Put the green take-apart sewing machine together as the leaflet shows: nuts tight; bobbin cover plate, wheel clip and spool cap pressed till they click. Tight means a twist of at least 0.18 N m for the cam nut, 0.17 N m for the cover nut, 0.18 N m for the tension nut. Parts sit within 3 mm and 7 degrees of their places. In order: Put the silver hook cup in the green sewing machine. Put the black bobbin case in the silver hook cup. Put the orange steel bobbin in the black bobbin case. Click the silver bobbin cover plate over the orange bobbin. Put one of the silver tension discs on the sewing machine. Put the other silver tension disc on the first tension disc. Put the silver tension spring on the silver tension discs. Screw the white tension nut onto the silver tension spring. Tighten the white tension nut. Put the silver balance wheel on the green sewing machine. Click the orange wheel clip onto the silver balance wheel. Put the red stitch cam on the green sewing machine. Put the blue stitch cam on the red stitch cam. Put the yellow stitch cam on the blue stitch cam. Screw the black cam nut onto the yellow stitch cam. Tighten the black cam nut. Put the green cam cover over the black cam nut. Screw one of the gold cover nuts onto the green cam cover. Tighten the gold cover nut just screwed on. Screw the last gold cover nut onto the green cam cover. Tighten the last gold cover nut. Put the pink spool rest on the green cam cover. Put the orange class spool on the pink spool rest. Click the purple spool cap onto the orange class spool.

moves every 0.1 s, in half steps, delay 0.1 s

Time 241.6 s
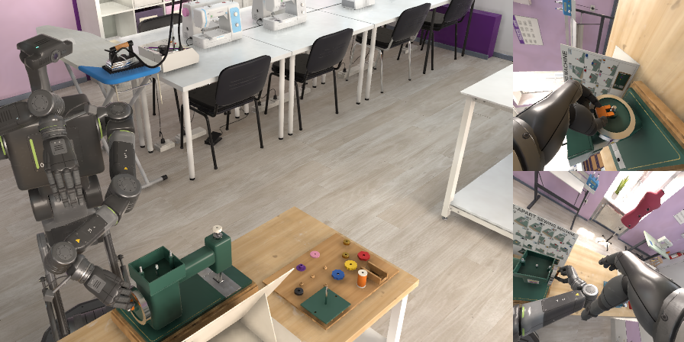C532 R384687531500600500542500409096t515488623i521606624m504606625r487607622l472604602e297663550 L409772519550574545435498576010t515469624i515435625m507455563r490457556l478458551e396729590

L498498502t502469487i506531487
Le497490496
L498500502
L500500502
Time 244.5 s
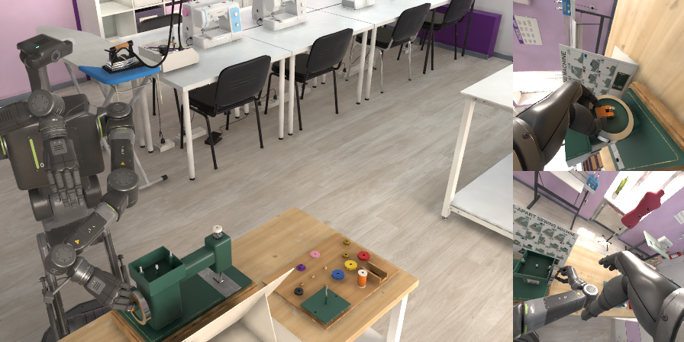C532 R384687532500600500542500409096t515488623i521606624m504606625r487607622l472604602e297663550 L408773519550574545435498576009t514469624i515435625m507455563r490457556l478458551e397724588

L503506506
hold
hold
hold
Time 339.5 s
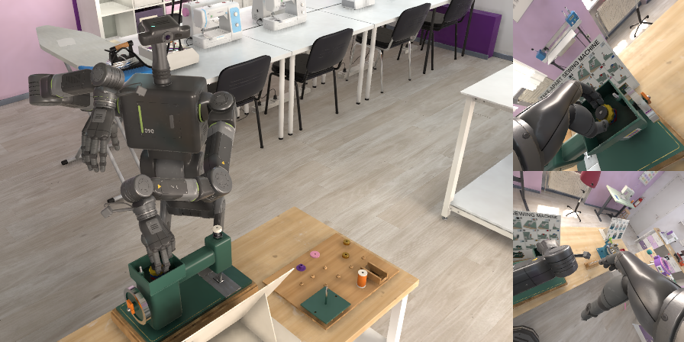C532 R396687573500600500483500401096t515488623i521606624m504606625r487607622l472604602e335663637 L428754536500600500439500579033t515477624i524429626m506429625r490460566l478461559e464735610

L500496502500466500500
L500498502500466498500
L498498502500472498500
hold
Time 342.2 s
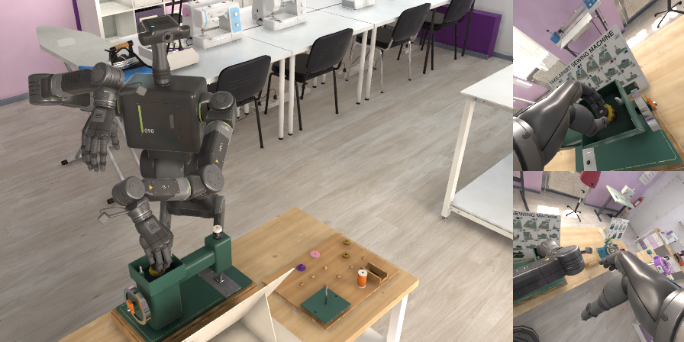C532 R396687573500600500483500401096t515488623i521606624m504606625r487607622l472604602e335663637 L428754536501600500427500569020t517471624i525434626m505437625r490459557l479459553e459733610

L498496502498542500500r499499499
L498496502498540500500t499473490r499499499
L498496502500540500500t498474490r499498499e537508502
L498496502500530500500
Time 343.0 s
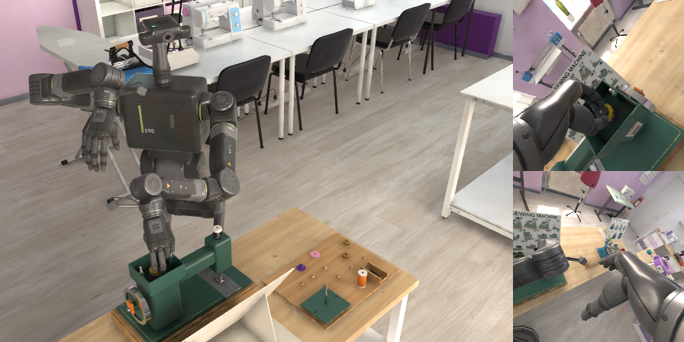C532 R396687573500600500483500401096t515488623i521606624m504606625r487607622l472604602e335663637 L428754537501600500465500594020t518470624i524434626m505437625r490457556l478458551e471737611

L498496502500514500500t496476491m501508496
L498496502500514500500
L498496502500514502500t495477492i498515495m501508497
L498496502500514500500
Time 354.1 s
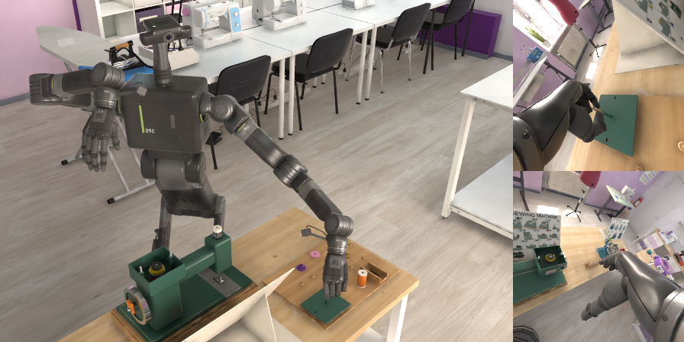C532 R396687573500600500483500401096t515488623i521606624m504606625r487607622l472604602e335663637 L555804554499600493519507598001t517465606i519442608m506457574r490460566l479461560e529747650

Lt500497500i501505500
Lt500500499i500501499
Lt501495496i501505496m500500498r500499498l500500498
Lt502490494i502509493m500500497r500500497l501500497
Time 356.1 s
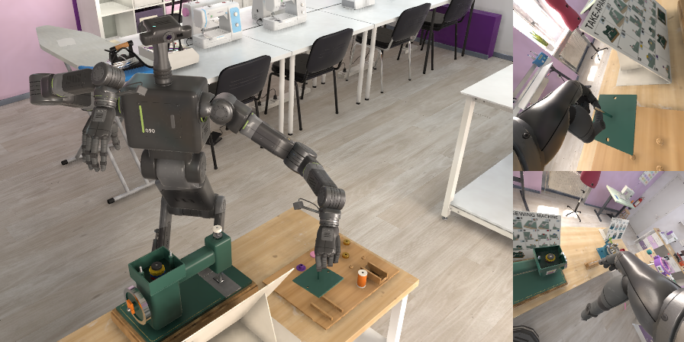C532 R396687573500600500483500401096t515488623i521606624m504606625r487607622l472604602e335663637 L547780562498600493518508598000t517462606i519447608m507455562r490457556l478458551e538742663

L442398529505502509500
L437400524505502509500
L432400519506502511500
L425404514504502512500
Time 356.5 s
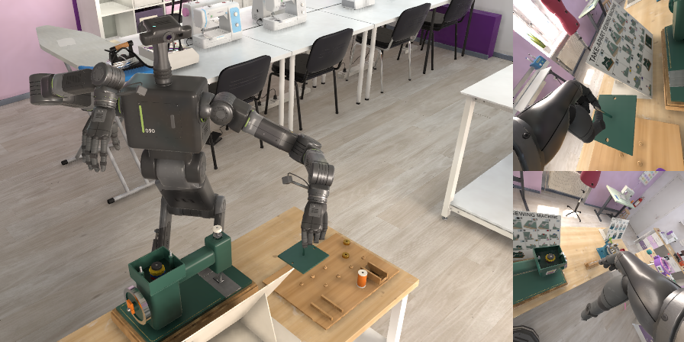C532 R396687573500600500483500401096t515488623i521606624m504606625r487607622l472604602e335663637 L537763567493600495519506598000t517462606i519447608m507455562r490457556l478458551e543736667

L420408508503502510500
L415416501503502508500
L410420494503502508500
L405426486503502506500
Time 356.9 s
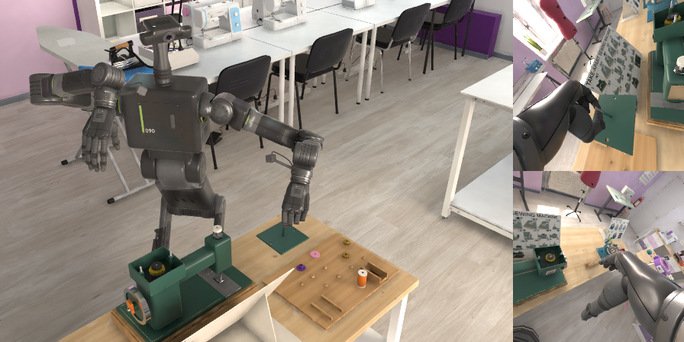C532 R396687573500600500483500401096t515488623i521606624m504606625r487607622l472604602e335663637 L519744568487599498520504598000t517462606i519447608m507455562r490457556l478458551e545728663

L402434481
L399442475
L394450470
L391456464498500498500
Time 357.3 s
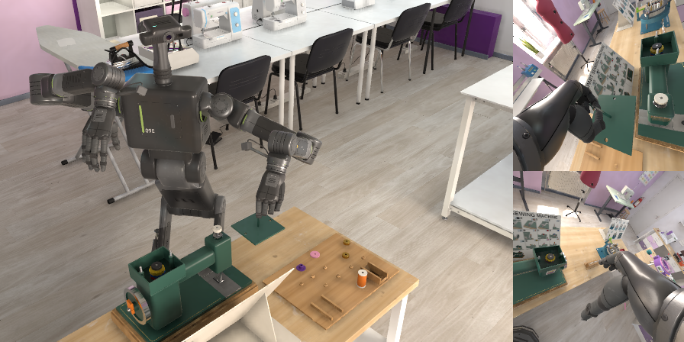C532 R396687573500600500483500401096t515488623i521606624m504606625r487607622l472604602e335663637 L500732564485599500521503598000t517462606i519447608m507455562r490457556l478458551e541724651

L389464462495500497500
L391472460495500495500
L390482458495498493500
L390488456495498491500
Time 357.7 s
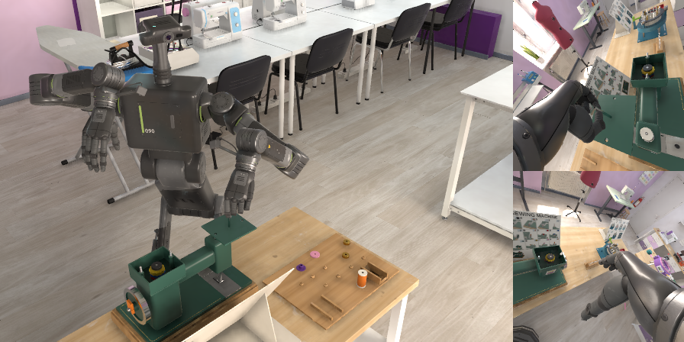C532 R396687573500600500483500401096t515488623i521606624m504606625r487607622l472604602e335663637 L478726555488599498521504598000t517462606i519447608m507455562r490457556l478458551e528727633

L388496455495498491500
L392502456495498491500
L390508456495498491500
L390512458495498491500
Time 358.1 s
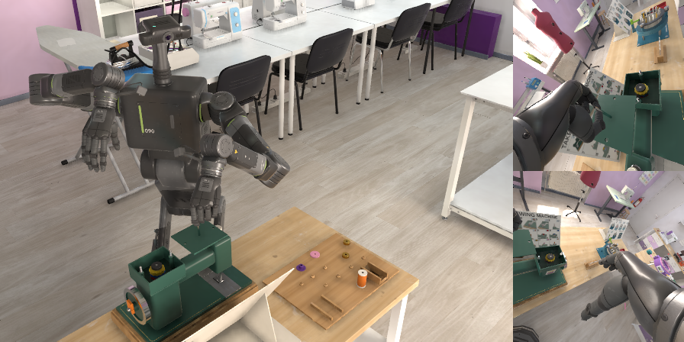C532 R396687573500600500483500401096t515488623i521606624m504606625r487607622l472604602e335663637 L457727546494600495520506598000t517462606i519447608m507455562r490457556l478458551e511726619

L393516462495500493500
L402518467495500497500
L415518475
L435518484
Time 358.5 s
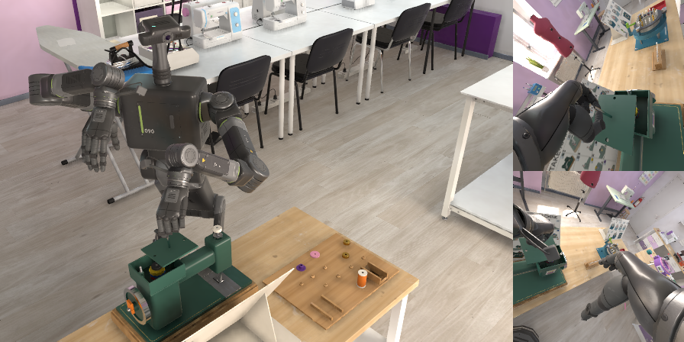C532 R396687573500600500483500401096t515488623i521606624m504606625r487607622l472604602e335663637 L437731537499600493520507598000t517462606i519447608m507455562r490457556l478458551e494725610

L456518493
L475516498
hold
hold
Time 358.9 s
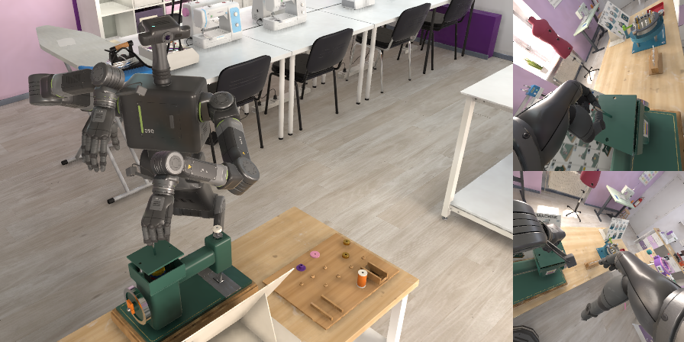C532 R396687573500600500483500401096t515488623i521606624m504606625r487607622l472604602e335663637 L429735535499600492519508598000t517462606i519447608m507455562r490457556l478458551e487726609

hold
L498496502
hold
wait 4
L500496502502500502500
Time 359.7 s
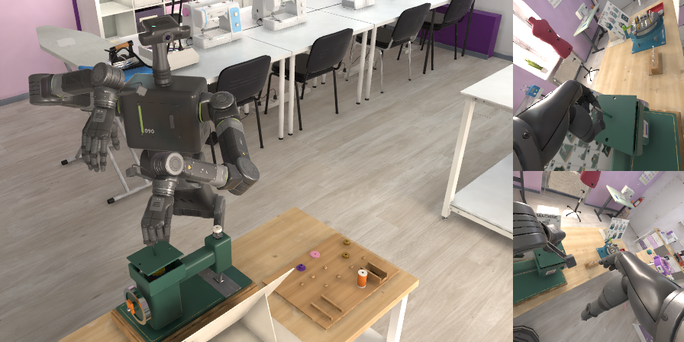C532 R396687573500600500483500401096t515488623i521606624m504606625r487607622l472604602e335663637 L429735535498600492520508598000t517462606i519447608m507455562r490457556l478458551e486726609

L502498502505504507500
L504500501506504511500
L505502503
L501504504502500502500
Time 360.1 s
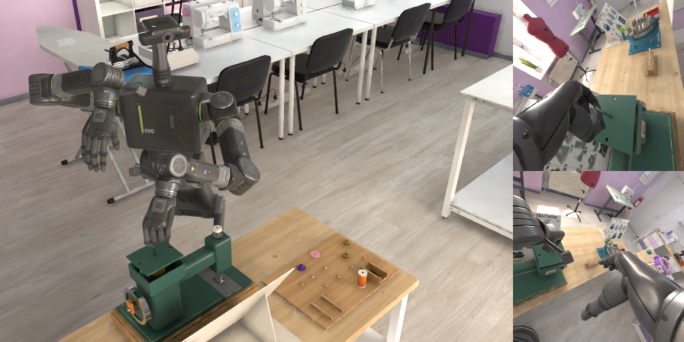C532 R396687573500600500483500401096t515488623i521606624m504606625r487607622l472604602e335663637 L429735535493600495521506598000t517462606i519447608m507455562r490457556l478458551e487726609

L498504502
L498504500
L500502502
L501500504
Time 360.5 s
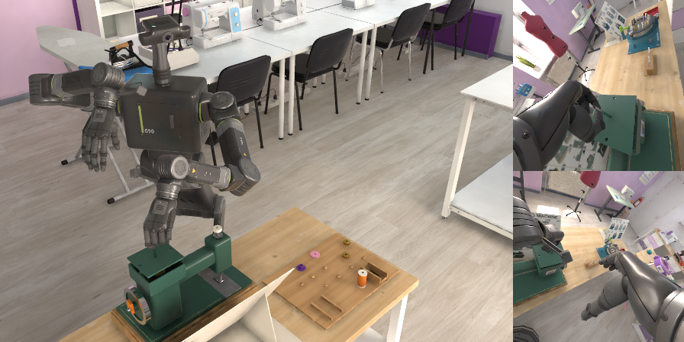C532 R396687573500600500483500401096t515488623i521606624m504606625r487607622l472604602e335663637 L429737535493600496521505598000t517462606i519447608m507455562r490457556l478458551e487727609

L501498506
L499498504
L497500505
L496500503
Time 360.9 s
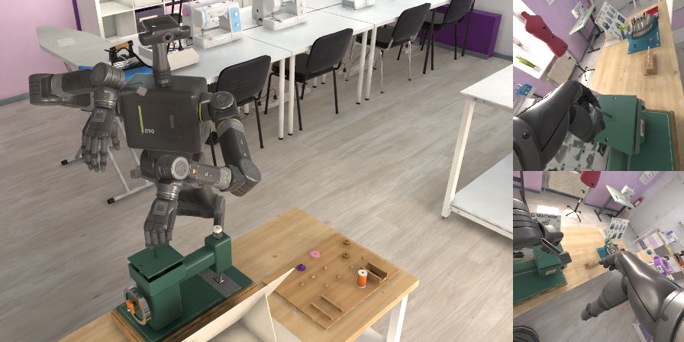C532 R396687573500600500483500401096t515488623i521606624m504606625r487607622l472604602e335663637 L429737535493600496521505598000t517462606i519447608m507455562r490457556l478458551e488728609

L498502502
L500504502
L500506502
L498506502
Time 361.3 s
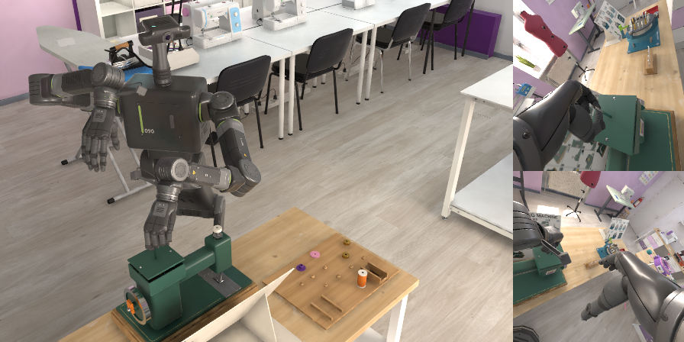C532 R396687573500600500483500401096t515488623i521606624m504606625r487607622l472604602e335663637 L429739535493600496521505598000t517462606i519447608m507455562r490457556l478458551e488728610

L498506502
L498506502
L499504504
L499506504
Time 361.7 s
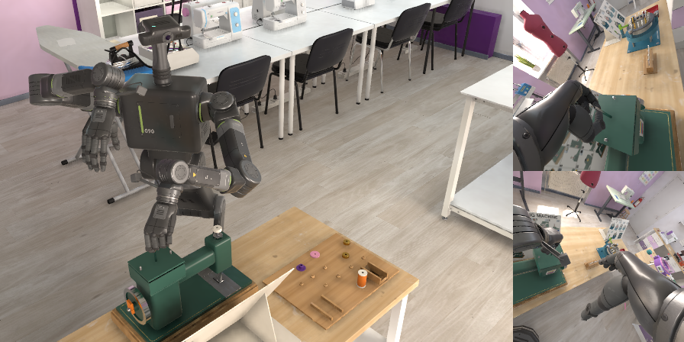C532 R396687573500600500483500401096t515488623i521606624m504606625r487607622l472604602e335663637 L429740535493600496521505598000t517462606i519447608m507455562r490457556l478458551e488729610

L499506504
L498504502
hold
hold
L498496502
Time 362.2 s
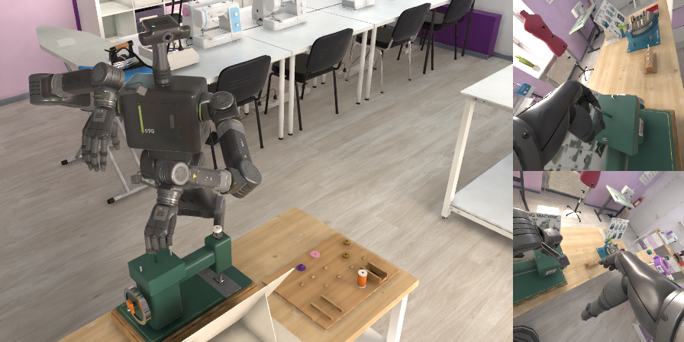C532 R396687573500600500483500401096t515488623i521606624m504606625r487607622l472604602e335663637 L429741535493600496521505598000t517462606i519447608m507455562r490457556l478458551e488730610

hold
hold
hold
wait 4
Lt503487492i503512492
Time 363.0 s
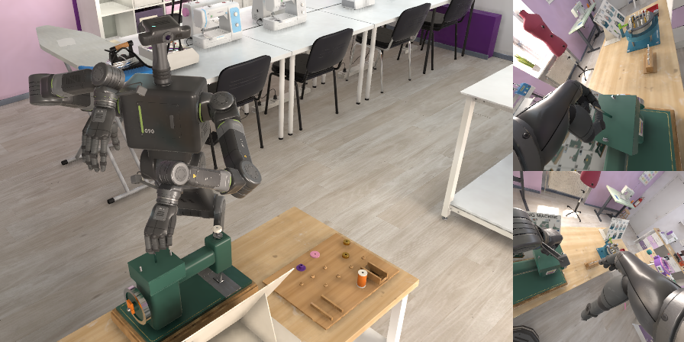C532 R396687573500600500483500401096t515488623i521606624m504606625r487607622l472604602e335663637 L429741535493600496521505598000t517462606i519447608m507455562r490457556l478458551e488730610

L500500502t501496498i501504498
L500502502t500501500i500499500
Lt500502500
Lt500503500i500498500
Lt500503500i500497500
Lt500506502i499491500m500501502r500501502l500501501
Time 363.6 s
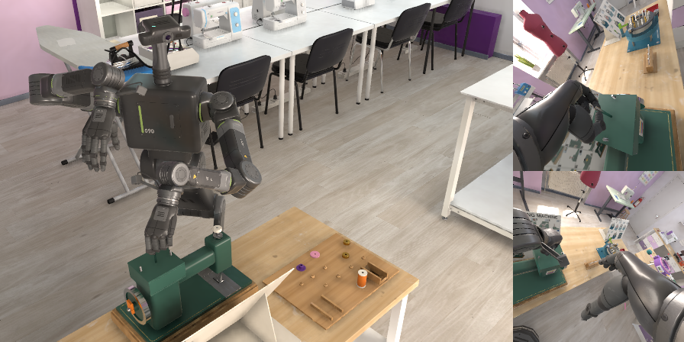C532 R396687573500600500483500401096t515488623i521606624m504606625r487607622l472604602e335663637 L429742535493600496521505598000t518464606i519446608m507455562r490457556l478458551e488730610

Lt500507502i499490500m500502507r500502504
Lt500505501m500502507r500503505l500502505
Lt500502499m500501507r500501506l501501504
Lm500500505
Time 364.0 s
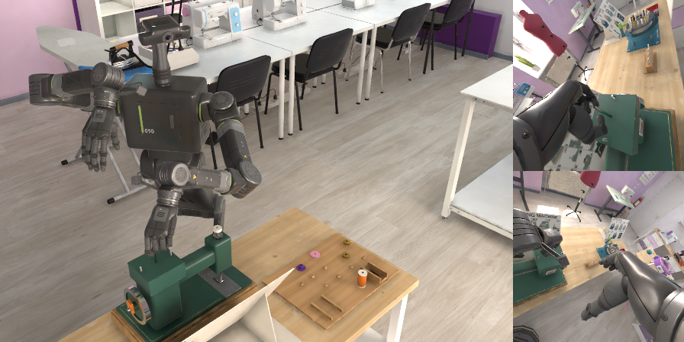C532 R396687573500600500483500401096t515488623i521606624m504606625r487607622l472604602e335663637 L429742535493600496521505598009t517471608i518436608m507457568r490459559l478460553e488730610

Lm500500504r500500504l501501503
hold
Lr500500502l500501502
Ll500500502
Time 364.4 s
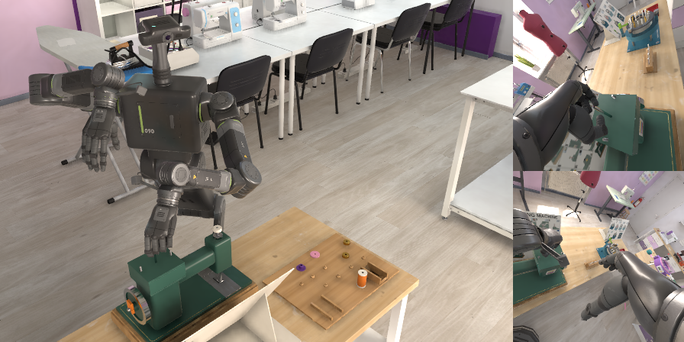C532 R396687573500600500483500401096t515488623i521606624m504606625r487607622l472604602e335663637 L429742535493600496521505598010t517471607i518435608m507457573r490460565l479461558e488730610

Lm500500501r500500501
L498494502
L498488502
L499478504
L499468504
L499462504
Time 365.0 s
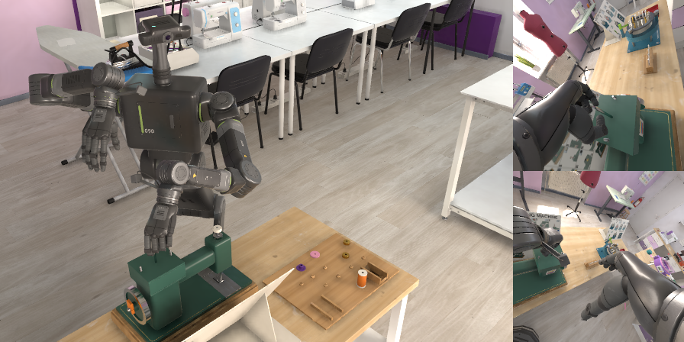C532 R396687573500600500483500401096t515488623i521606624m504606625r487607622l472604602e335663637 L429740535493600496521505598010t517471607i518435608m507457574r490460566l479461559e488729610

L498462502
L498466502
L498478502
hold
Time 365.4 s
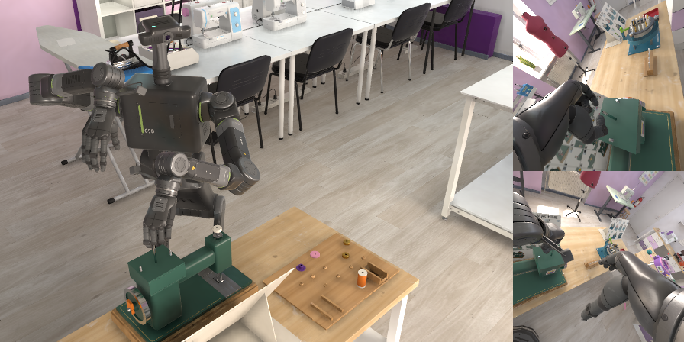C532 R396687573500600500483500401096t515488623i521606624m504606625r487607622l472604602e335663637 L429734535493600496521505598010t517471607i518435608m507457574r490460566l479461559e487726609

hold
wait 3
Lt501503504i499495506m499500505r500501502
Lt500515514i499482515m499495523r500502515l501502506
Lt500529517i501467516m498472543r497485543l500498528
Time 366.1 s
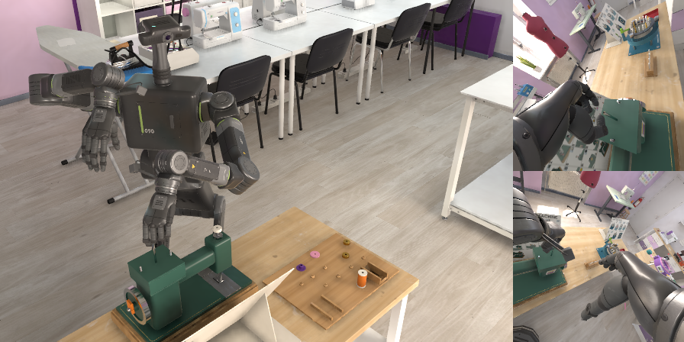C532 R396687573500600500483500401096t515488623i521606624m504606625r487607622l472604602e335663637 L429733535493600496521505598013t518473609i517432612m506457577r490460567l479461560e487725608

Lt498534513i503469510m498448545r497457553l497472547
Lt500526504i504481502m496443527r495432538l493443539
Lt498514499i503493499m501467509r499451515l493437515
Lt498506499i502496499m501482500r501471500
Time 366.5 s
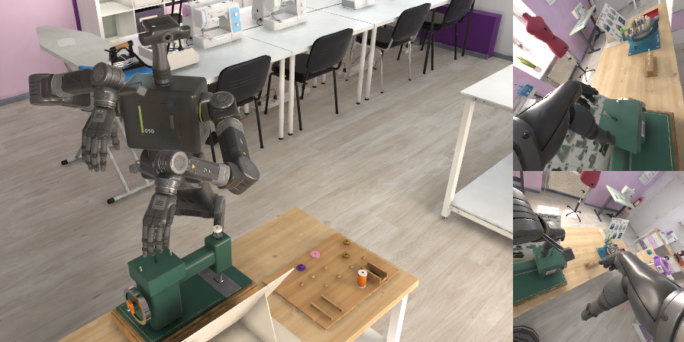C532 R396687573500600500483500401096t515488623i521606624m504606625r487607622l472604602e335663637 L429733535493600496521505598092t517508624i520398625m503404626r486410624l475424609e487725608

Lt498503499r502490498l499485495
Ll500495497
L503496504t500497501i500502500m500503499r500503500l500501500
L516494512t500491502i500510501m500510500r500510500l500505503
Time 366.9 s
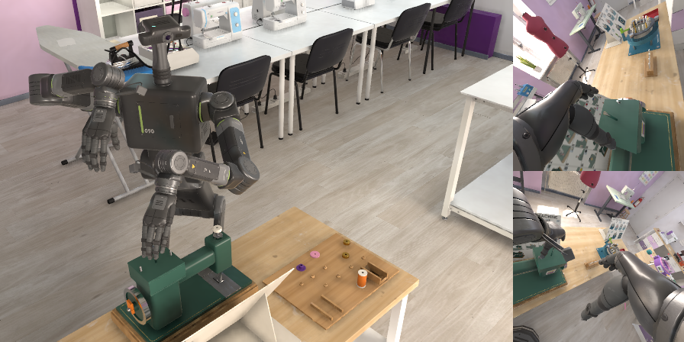C532 R396687573500600500483500401096t515488623i521606624m504606625r487607622l472604602e335663637 L429733535493600496521505598096t515512623i521395624m504394626r488393621l472398603e487725608

L534492521500498502500t500489501i500512500m500511499r500512500l500508504
L556494532501496506500t500488500i500508499m500512500r500511500l500511504
L573496541503496508500t500490499i500508499m500512500r500512500l500510503
L589498551503494510500t500489500i500511500m500512500r500512500l500510502
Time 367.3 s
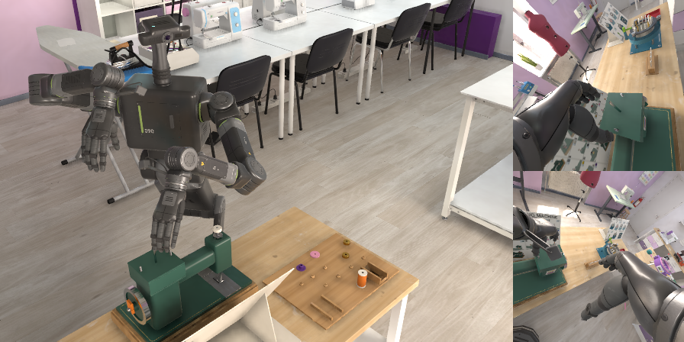C532 R396687573500600500483500401096t515488623i521606624m504606625r487607622l472604602e335663637 L437732540491600496519506598076t515499624i521408625m504408625r488407622l472409608e492727610

L596498560505492509500t500487500i500513500m500512500r500512500l500511500
L601502563506492511500t500487500i500513500m500512500r500512500l500512500
L601504567506492511500t500489500i500511500m500511500r500511500l500509500
L600508570506490511500t500491500i500505500m500505500r500505500
